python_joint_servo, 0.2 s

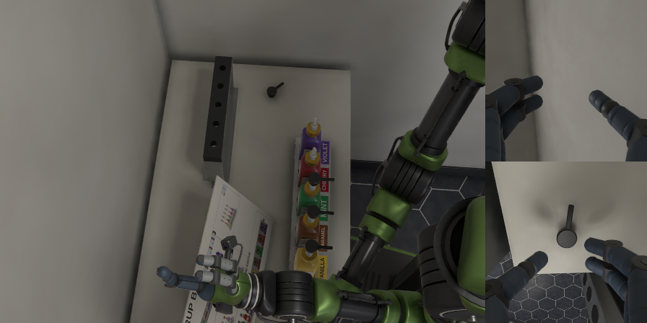R joints -75 19 56 27 -46 134, 187 302 87, 1 -4 -100, 29 -95 4, 40, tips 0 -29 145, 12 28 146, -12 28 147. L joints 15 -18 142 -1 -12 1, 460 325 735, 45 12 88, 85 23 -47, 50, tips 0 34 146, 12 -33 147, -12 -33 147. Torso joints 837. Base. Camera 311 484 1548, 13 -39 -91, -96 -29 -1
right.servo_j([-1.307, 0.331, 0.984, 0.475, -0.795, 2.333])
right.gripper.move(0.040)
right.move_thumb(0.000, -0.029, 0.145)
right.move_index(0.012, 0.028, 0.146)
right.move_middle(-0.012, 0.028, 0.147)
left.servo_j([0.261, -0.314, 2.481, -0.010, -0.213, 0.011])
left.gripper.move(0.050)
left.move_thumb(0.000, 0.034, 0.146)
left.move_index(0.012, -0.033, 0.147)
left.move_middle(-0.012, -0.033, 0.147)
torso.move(0.837)
base.move(0.000, 0.000, 0.000)

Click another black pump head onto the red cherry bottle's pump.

right.servo_j([-1.313, 0.360, 0.892, 0.486, -0.740, 2.314])
right.move_thumb(0.000, -0.028, 0.145)
left.servo_j([0.258, -0.315, 2.482, -0.015, -0.212, 0.013])
left.move_middle(-0.012, -0.034, 0.147)
